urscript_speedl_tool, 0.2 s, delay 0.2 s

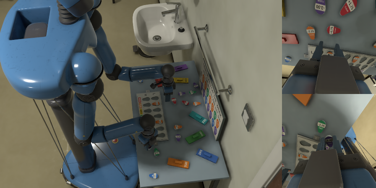R -14 1385 755, 0 100 -1, -77 -1 -64, 27. L 100 1391 1085, 0 100 -1, 12 -1 -99, 40. Base. Camera 1440, -3 78 62, 100 4 0

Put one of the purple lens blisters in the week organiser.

speedl(in_tool([-0.107, -0.212, 0.009, 0.01, -0.01, -1.34]), a=5) # right
rq_move(193) # right
speedl(in_tool([0.183, -0.042, 0.003, -0.01, -0.03, -0.07]), a=5) # left
rq_move(147) # left
set_base([0.000, 0.000, 0.00])
